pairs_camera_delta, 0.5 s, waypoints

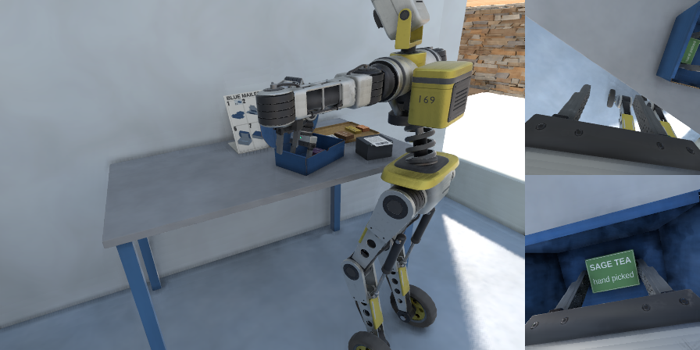R 160 -57 1404, -16 97 21, -68 -26 69, 76. L 87 -98 1119, -4 84 53, 73 -35 60, 70. Base. Camera 575, -8 -90 -42

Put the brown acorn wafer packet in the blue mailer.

R: position x=-5 y=-83 z=-35 rotation rx=+0.0 ry=-0.1 rz=+0.2 | L: position x=+0 y=+0 z=+0 | base forward=+0 left=+0 turn_left=+0.0
